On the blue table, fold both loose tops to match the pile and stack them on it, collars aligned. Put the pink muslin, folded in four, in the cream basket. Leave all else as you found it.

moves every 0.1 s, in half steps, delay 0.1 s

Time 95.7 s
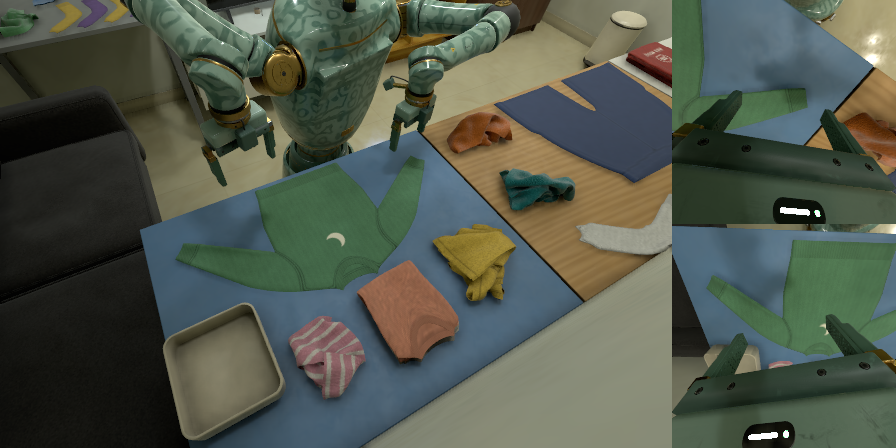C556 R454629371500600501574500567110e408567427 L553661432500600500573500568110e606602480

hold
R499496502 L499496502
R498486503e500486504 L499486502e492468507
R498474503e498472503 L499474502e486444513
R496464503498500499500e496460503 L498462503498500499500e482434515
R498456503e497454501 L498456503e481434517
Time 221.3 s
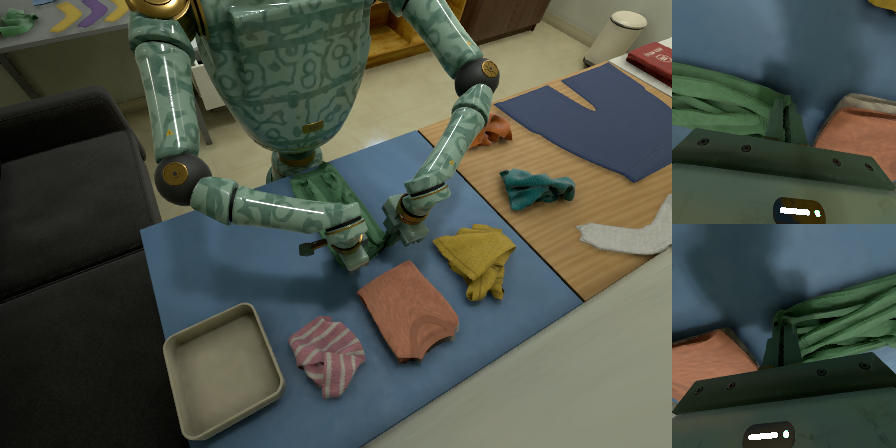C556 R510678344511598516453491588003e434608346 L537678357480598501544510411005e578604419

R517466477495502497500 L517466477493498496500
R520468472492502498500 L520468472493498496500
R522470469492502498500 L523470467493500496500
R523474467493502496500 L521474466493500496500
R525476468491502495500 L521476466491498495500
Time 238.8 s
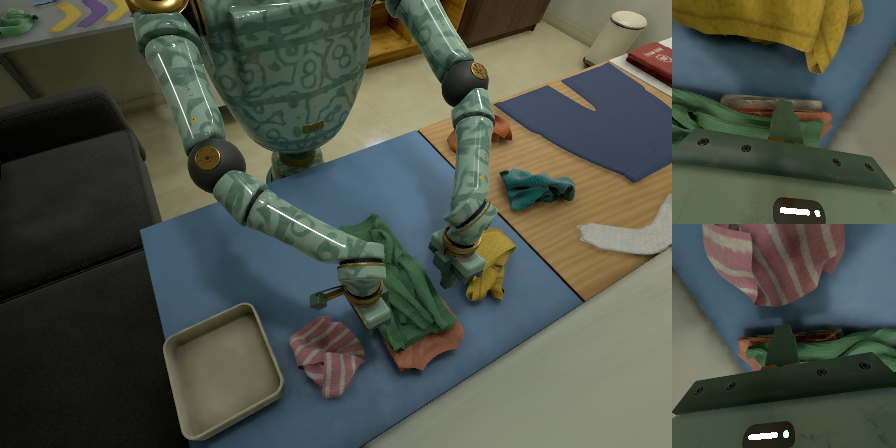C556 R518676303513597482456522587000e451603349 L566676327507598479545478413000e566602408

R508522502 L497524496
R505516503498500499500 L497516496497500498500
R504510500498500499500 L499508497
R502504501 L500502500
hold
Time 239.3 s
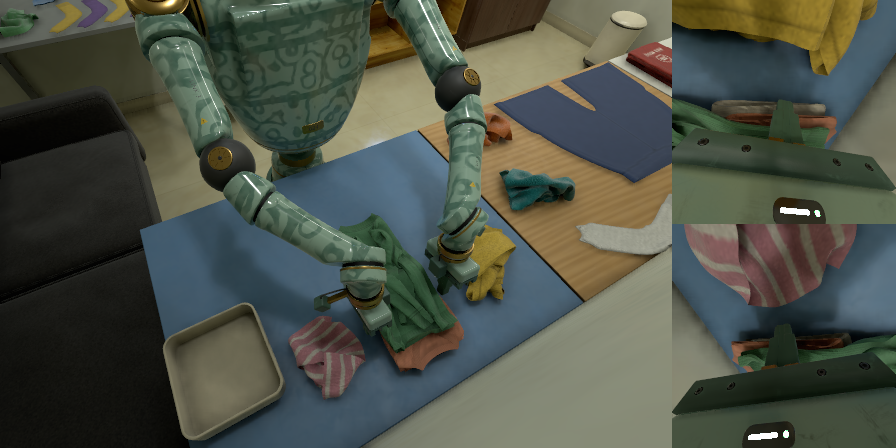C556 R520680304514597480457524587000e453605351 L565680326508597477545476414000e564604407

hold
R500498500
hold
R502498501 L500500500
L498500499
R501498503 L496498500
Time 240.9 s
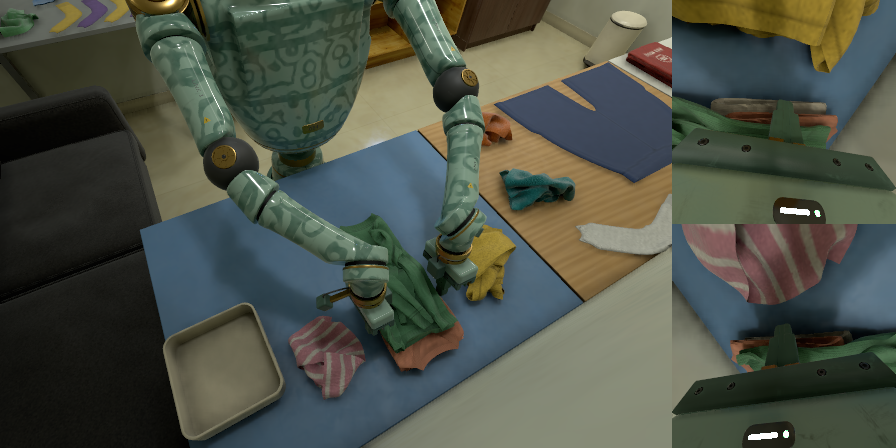C556 R521680304514597480457524587000e454605352 L564680326508597477545476414000e563604407

R500500509 L498498508
R500500512 L499500511
R501498510 L499500511
R501498510 L497500510
R500498509 L497500510
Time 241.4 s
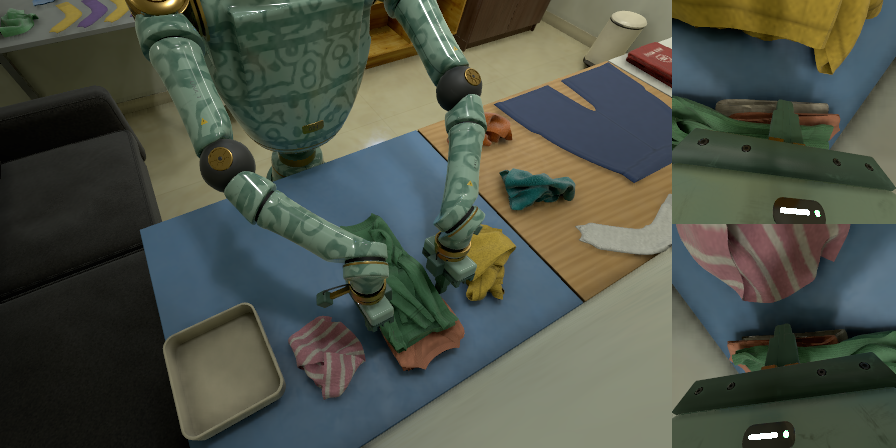C556 R521680306514597480457524587000e452605351 L564680327508597477545475414000e566604409

R500500509 L497498510
R501500510 L499498511
R501498510 L499500511
R500498509 L497500510
R499500506
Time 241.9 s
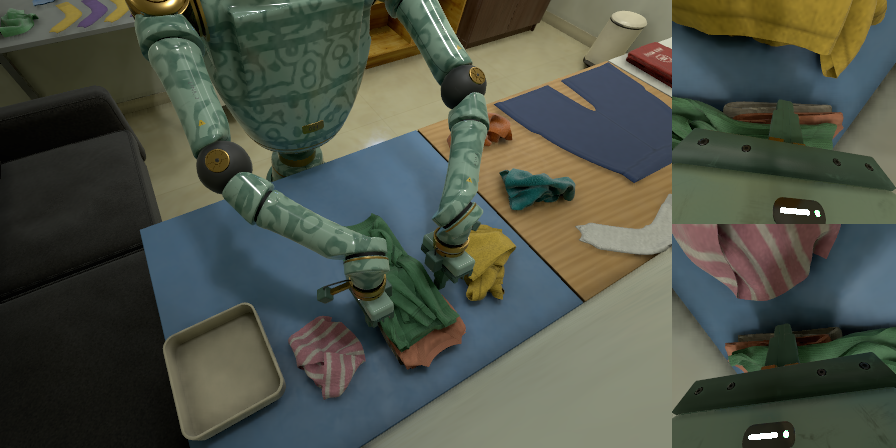C556 R521680308514597480457524587000e451606351 L564680330508597477545475414000e569605411

hold
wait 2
R501498503
L498498499
R503498502
hold
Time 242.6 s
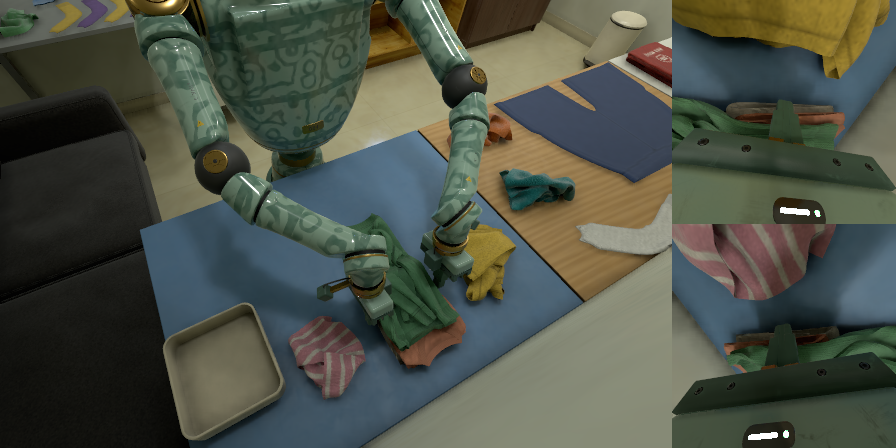C556 R521680309514597480457524587000e451606351 L564680330508597477545476414000e569605411

hold
L496498500
hold
hold
hold
hold
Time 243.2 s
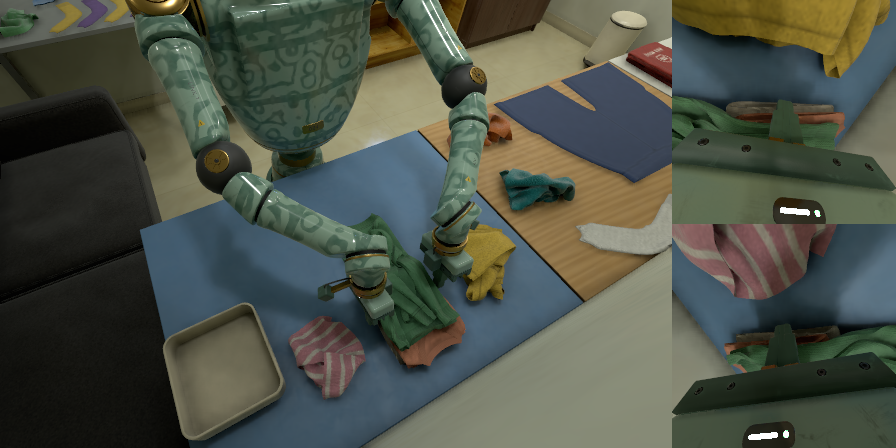C556 R521680309514597480457524587000e451606351 L563680330508597477545476414000e568605411

hold
hold
R501500503
L497498501
hold
R502498501
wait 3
R500498504 L497500501
R499500506 L495500504
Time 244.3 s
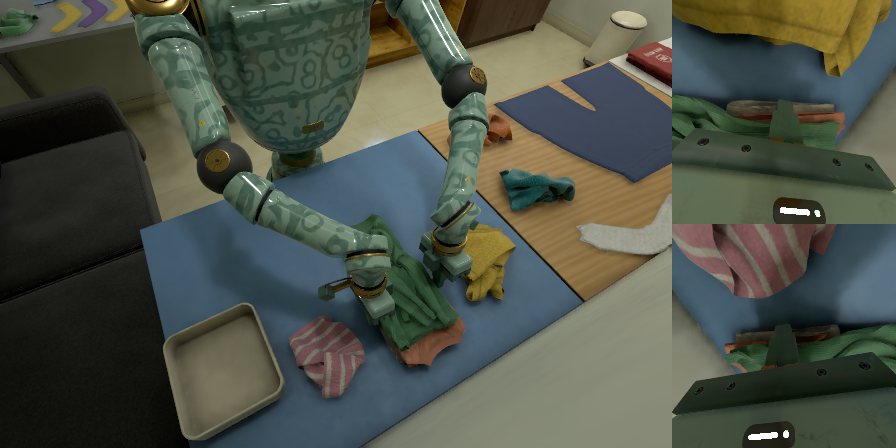C556 R521680309514597480457524587000e451606351 L563680330508597477545476414000e568605411

R496500507 L494498506
R495500509 L493498508
R495498509 L493498508
R497500510 L493500508
R498500508 L494500506
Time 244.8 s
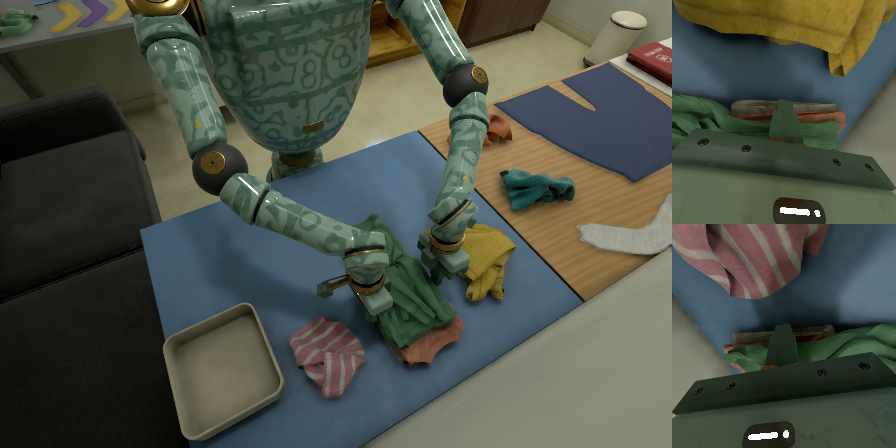C556 R521680311514597480457524587000e449607350 L562680331508597477545475414000e570605412

R496498507 L494498506
R496498507 L493498508
R496498507 L493498508
R496498507 L494500506
hold
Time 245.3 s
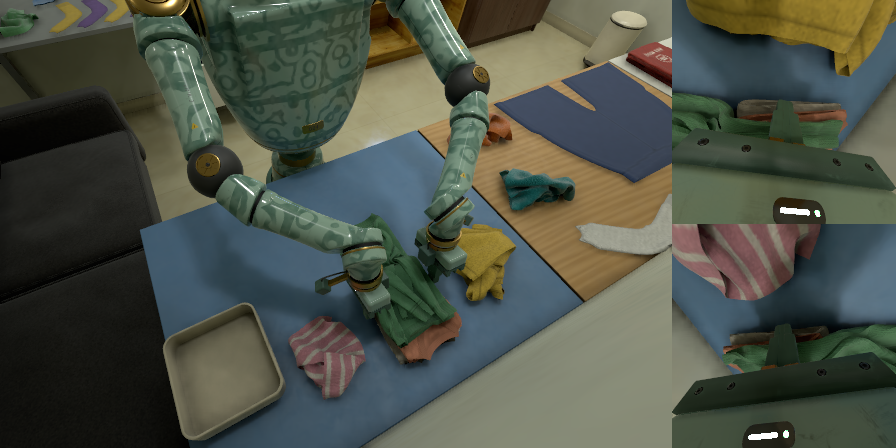C556 R520680312514597480457524587000e447607349 L561680333508597477545475414000e571606413

hold
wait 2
R495498497 L503498504
R490498494 L509498505
R486498492 L512498507502498501500
R487496495 L512496507
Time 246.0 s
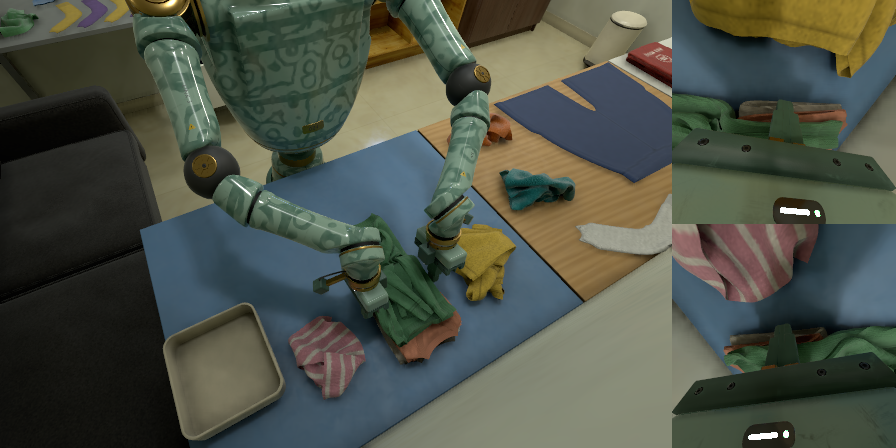C556 R518680312514597480457524587000e445607349 L561680334508597477545476414000e572606414

R489492499 L510492508501500503500
R489486499503500499500 L507486508
R492472502505498498500 L504472509501500503500
R490458506505500498500 L502458513502500505500
R489450508505500498500 L499450513502500505500
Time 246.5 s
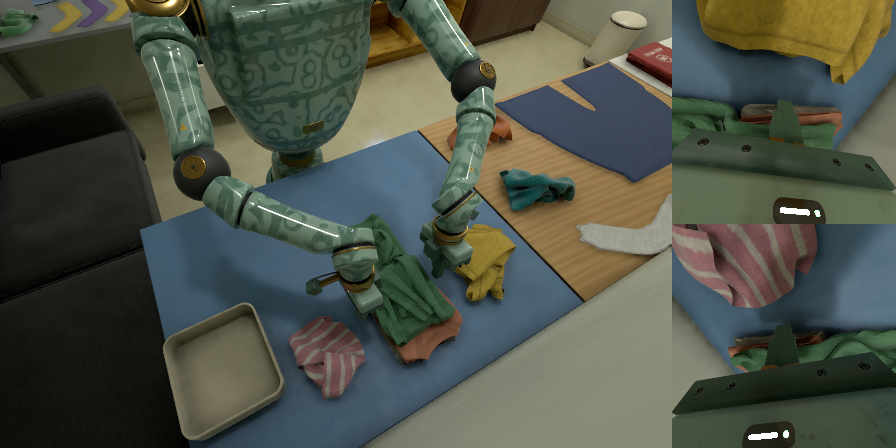C556 R515676311515597482456523587000e440605346 L563676336506597478546477414000e577603416

R491450509 L498452512503500504500
R495468504 L499468506
R498490503 L501488503
hold
hold
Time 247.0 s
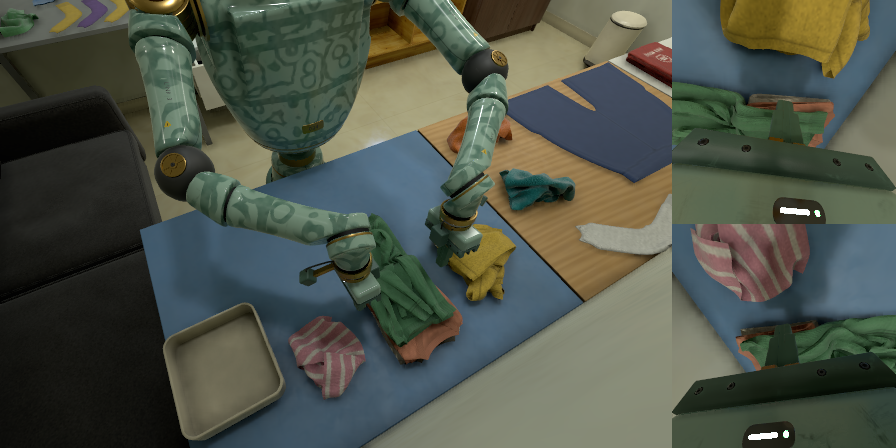C556 R514668313516598484457521588000e437603344 L563668338504598479546479414000e580600417

R496496507503500499510 L495496509501500503510
R490490515 L490490517
R484484530505500498500 L484484532502500505500
R478480545507500499509 L477480546502500505509
R473476556508498498500 L469478556502502508500
